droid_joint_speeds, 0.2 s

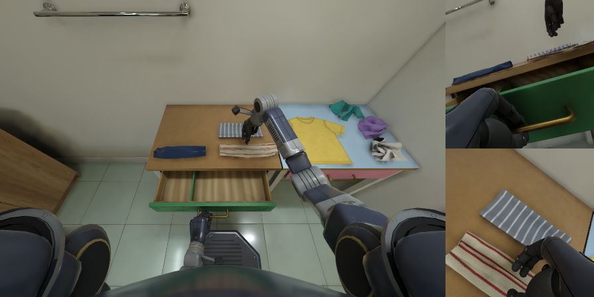R joints 14 48 -38 67 28 -90 23, 570 -115 872, -38 9 -92, 92 4 -38, 24, tips 15 27 124, 24 67 126, 6 67 125, -10 41 66, -21 39 59. L joints 8 -44 -19 76 4 40 7, 250 60 691, 57 -30 -76, -82 -22 -53, 0, tips 15 -41 123, 20 -53 126, 6 -49 124, -10 -43 56, -22 -41 51. Torso joints 597. Base. Head 0 54. Camera 106 0 1447, 58 0 -82, 0 -100 0

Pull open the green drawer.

[0.00, -0.01, 0.00, 0.00, 0.00, 0.00, 0.00, 0.74, 0.000, 0.000, 0.000, 0.000, 0.000, 0.000, 0.000, 0.000, 0.000, 0.000, 0.000, 0.000, 0.000, 0.000, 0.000, -0.13, -0.04, -0.01, -0.04, 0.18, 0.12, -0.11, 1.00, 0.000, 0.000, 0.000, -0.004, 0.007, -0.006, 0.000, 0.000, 0.000, 0.000, 0.000, 0.000, 0.000, 0.000, 0.000, 0.002, 0.000, 0.000, 0.00, 0.00, 0.00]
